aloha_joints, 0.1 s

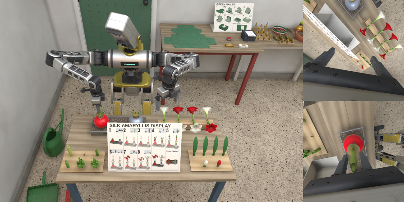R joints 124 49 -121 124 -74 74 155, 357 -183 196, 0 1 -100, -100 -2 0, 36. L joints 122 34 -100 70 113 -106 72, 500 222 380, 0 0 -100, -57 82 0, 110. Torso joints 333. Base. Camera 1415 104 1254, -73 3 -68, 1 100 3
[2.131, 0.593, -1.753, 1.225, 1.964, -1.855, 1.255, 1.00, 2.161, 0.849, -2.114, 2.160, -1.288, 1.297, 2.713, 0.33, 0.333, 0.000, 0.000, 0.000]

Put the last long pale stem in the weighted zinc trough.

[2.132, 0.594, -1.752, 1.225, 1.964, -1.855, 1.255, 1.00, 2.182, 0.852, -2.098, 2.154, -1.259, 1.321, 2.704, 0.33, 0.333, 0.000, 0.000, 0.000]
